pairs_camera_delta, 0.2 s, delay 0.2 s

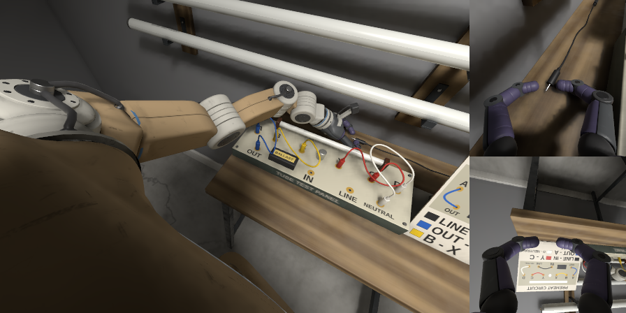R 467 350 281, 23 -2 97, -93 -29 22, 25, tips 0 -21 130, 0 21 131. L 387 -57 649, 85 32 41, -4 83 -56, 26, tips 0 21 130, 0 -21 131. Base. Head 46 53. Camera 1253, 0 -60 -80

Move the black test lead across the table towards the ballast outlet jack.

R: position x=+0 y=+0 z=+0 grip=+1 index index_x=+0 index_y=+0 index_z=+0 | L: position x=+1 y=+2 z=+2 rotation rx=-2.5 ry=-1.9 rz=+0.2 thumb thumb_x=+0 thumb_y=+0 thumb_z=+0 index index_x=+0 index_y=+0 index_z=+0 | base forward=+0 left=+0 turn_left=+0.0
